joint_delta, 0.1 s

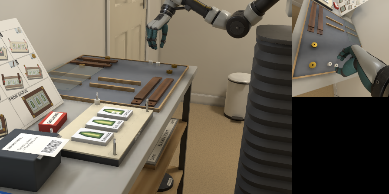R joints 36 15 81 46 -96 -53, 559 -243 98, 0 0 -100, 51 86 0, 29, tips 15 25 124, 24 69 126, 7 69 125, -10 40 66, -21 39 60. Torso joints 389. Base. Camera 180 1256 434, 26 -90 -35, -96 -29 3

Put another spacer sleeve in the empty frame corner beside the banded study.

R480488481490529474500t500500500m500500500r500500500l501500499 B500500500
